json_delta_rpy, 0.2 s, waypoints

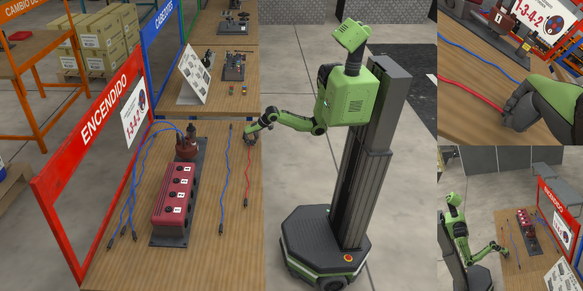R 449 -212 16, 4 0 -100, 98 -20 4, 9, tips 15 30 125, 22 53 126, 4 55 125, -12 53 122. Base. Camera 679 1340 1149, -3 -81 -59, -100 6 -3

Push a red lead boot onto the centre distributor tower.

{"arm": {"position": {"x": 2.7, "y": -0.1, "z": 36.8}, "rotation": {"roll": -0.6, "pitch": 0.1, "yaw": 0.4}, "grip": 0.00, "thumb": {"thumb_x": 3.9, "thumb_y": 36.7, "thumb_z": -15.9}, "index": {"index_x": -2.8, "index_y": -22.1, "index_z": -10.0}, "middle": {"middle_x": 0.9, "middle_y": -8.2, "middle_z": -4.0}, "ring": {"ring_x": 0.5, "ring_y": -4.9, "ring_z": -2.0}}, "base": {"forward": 0.2, "left": 0.0, "turn_left": 0.0}}
